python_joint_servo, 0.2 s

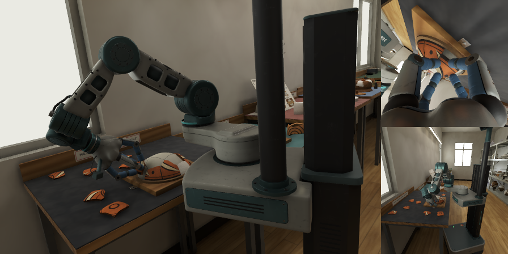R joints 22 -76 49 96 60 80 27, 415 39 74, -31 -70 -64, 90 -44 5, 37, tips 0 -25 155, 25 0 155, 0 30 156, -24 0 155. Torso joints 568. Base. Camera -159 677 371, 47 -86 -22, -88 -46 -11
arm.servo_j([0.376, -1.323, 0.854, 1.673, 1.040, 1.391, 0.466])
arm.gripper.move(0.037)
arm.move_thumb(0.000, -0.025, 0.155)
arm.move_index(0.025, 0.000, 0.155)
arm.move_middle(0.000, 0.030, 0.156)
arm.move_ring(-0.024, 0.000, 0.155)
torso.move(0.568)
base.move(0.000, 0.000, 0.000)

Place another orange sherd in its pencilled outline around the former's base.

arm.servo_j([0.426, -1.360, 0.849, 1.664, 0.992, 1.390, 0.475])
arm.gripper.move(0.022)
arm.move_thumb(0.000, -0.015, 0.151)
arm.move_index(0.009, 0.000, 0.148)
arm.move_middle(0.000, 0.013, 0.149)
arm.move_ring(-0.009, 0.000, 0.148)
